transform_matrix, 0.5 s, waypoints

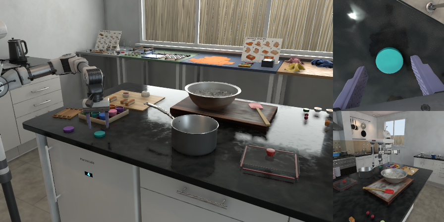R 406 -468 52, 0 0 -100, -63 78 0, 66. Base. Camera -433 -1302 557, 81 47 -36, 50 -87 0
matrix: -0.777 -0.630 0.001 0.406 -0.630 0.777 -0.005 -0.468 0.003 -0.004 -1.000 0.052; gripper: 0.066
base: 0.000 0.000 0.000

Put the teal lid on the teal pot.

matrix: -0.776 -0.630 0.000 0.412 -0.630 0.776 -0.005 -0.463 0.003 -0.004 -1.000 0.012
